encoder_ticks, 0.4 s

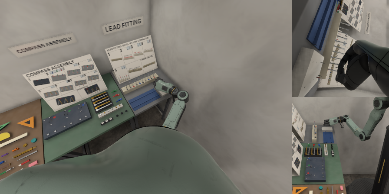R joints 15 13 94 74 -74 -136, 700 58 882, 89 28 -36, -22 96 19, 0, tips 22 48 129, 25 62 130, 8 53 81, -13 50 72. Torso joints 563. Base. Head 14 56. Camera 99 17 1531, 54 14 -83, 25 -97 0
2224,2200,3122,2885,1207,496,0,22,48,129,25,62,130,8,53,81,-13,50,72,563,0,0,2048,2211,2687

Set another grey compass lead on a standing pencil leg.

2104,2202,3228,2760,1242,700,0,23,51,128,25,60,129,8,53,81,-13,50,72,563,0,0,2048,2211,2687
